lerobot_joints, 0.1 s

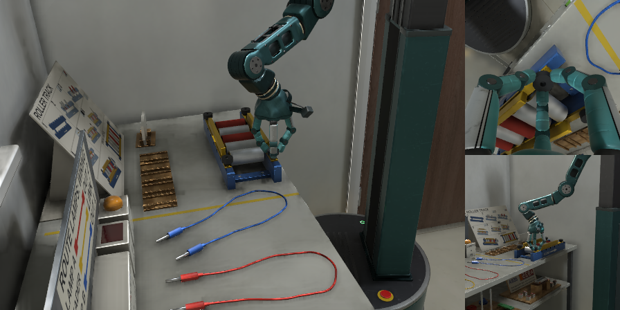R joints -48 17 56 12 -111 19, 267 241 75, 0 0 -100, 87 50 0, 24, tips 0 -19 152, 18 10 151, -17 10 151. Torso joints 819. Base. Camera 277 1278 603, 8 -88 -46, -100 -7 -5
{"j1.pos": -48.3, "j2.pos": 16.9, "j3.pos": 55.8, "j4.pos": 12.3, "j5.pos": -110.8, "j6.pos": 18.9, "grip.pos": 16, "thumb_x.pos": 0.0, "thumb_y.pos": -19.4, "thumb_z.pos": 151.7, "index_x.pos": 18.1, "index_y.pos": 10.4, "index_z.pos": 151.2, "middle_x.pos": -17.4, "middle_y.pos": 10.1, "middle_z.pos": 151.5, "t1.pos": 819.2, "forward.pos": 0.0, "left.pos": 0.0, "turn_left.pos": 0.0}

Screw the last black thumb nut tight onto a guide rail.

{"j1.pos": -43.5, "j2.pos": 13.7, "j3.pos": 60.2, "j4.pos": 25.9, "j5.pos": -105.1, "j6.pos": 40.3, "grip.pos": 6, "thumb_x.pos": 0.0, "thumb_y.pos": -8.8, "thumb_z.pos": 146.8, "index_x.pos": 6.1, "index_y.pos": 1.4, "index_z.pos": 145.2, "middle_x.pos": -5.4, "middle_y.pos": 0.0, "middle_z.pos": 144.4, "t1.pos": 819.1, "forward.pos": 0.1, "left.pos": 0.0, "turn_left.pos": 0.0}
